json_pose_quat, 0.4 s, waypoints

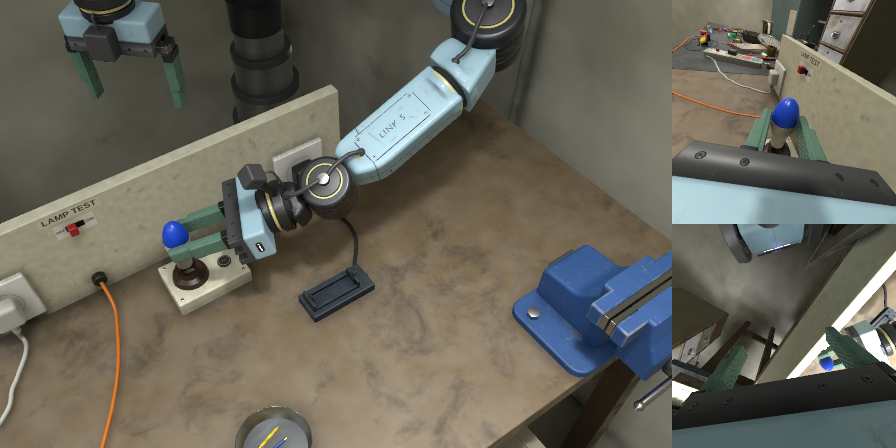R 421 -19 229, 0 0 -100, 0 100 0, 110. L 561 67 105, 38 -89 -24, -92 -39 -1, 35. Camera 1029 399 731, -64 -16 -75, -21 98 -4
{"right": {"position": [0.421, -0.019, 0.229], "rotation": [0.000, 0.000, -1.000, 0.000], "gripper": 0.110}, "left": {"position": [0.561, 0.067, 0.105], "rotation": [0.338, 0.655, -0.435, 0.517], "gripper": 0.035}}

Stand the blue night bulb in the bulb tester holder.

{"left": {"position": [0.557, 0.067, 0.095], "rotation": [0.340, 0.657, -0.434, 0.514], "gripper": 0.033}}
